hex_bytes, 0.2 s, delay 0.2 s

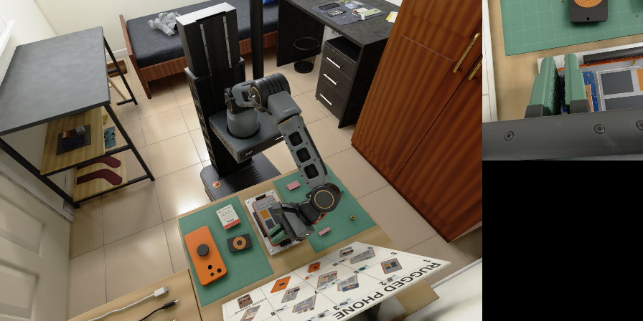R 43 706 286, -71 65 -28, -38 0 93, 9. Base. Camera 749, -6 77 63, 100 8 0

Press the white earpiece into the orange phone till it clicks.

7EC800817800800800FFF800800800
